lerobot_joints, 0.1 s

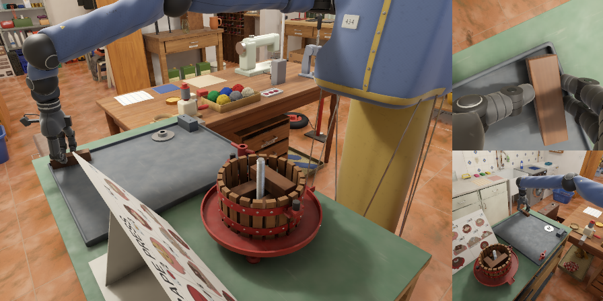R joints 95 20 -128 36 -68 25 -133, 1064 -435 42, 7 -10 -99, -43 -90 6, 32, tips 0 -2 172, 15 48 178, -15 56 178. Torso joints 727. Base. Camera 1109 562 520, -50 -72 -49, -81 59 -4
{"j1.pos": 94.9, "j2.pos": 20.1, "j3.pos": -128.2, "j4.pos": 36.3, "j5.pos": -68.2, "j6.pos": 24.9, "j7.pos": -133.1, "grip.pos": 21, "thumb_x.pos": 0.0, "thumb_y.pos": -2.1, "thumb_z.pos": 171.7, "index_x.pos": 15.2, "index_y.pos": 48.3, "index_z.pos": 178.3, "middle_x.pos": -15.2, "middle_y.pos": 55.8, "middle_z.pos": 178.3, "t1.pos": 726.7, "forward.pos": 0.0, "left.pos": 0.0, "turn_left.pos": 0.0}

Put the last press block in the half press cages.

{"j1.pos": 95.2, "j2.pos": 20.1, "j3.pos": -128.2, "j4.pos": 36.5, "j5.pos": -68.5, "j6.pos": 25.0, "j7.pos": -133.1, "grip.pos": 11, "thumb_x.pos": 0.0, "thumb_y.pos": 6.0, "thumb_z.pos": 167.3, "index_x.pos": 15.2, "index_y.pos": 42.8, "index_z.pos": 177.9, "middle_x.pos": -15.2, "middle_y.pos": 50.1, "middle_z.pos": 178.2, "t1.pos": 726.9, "forward.pos": 0.0, "left.pos": 0.0, "turn_left.pos": 0.0}
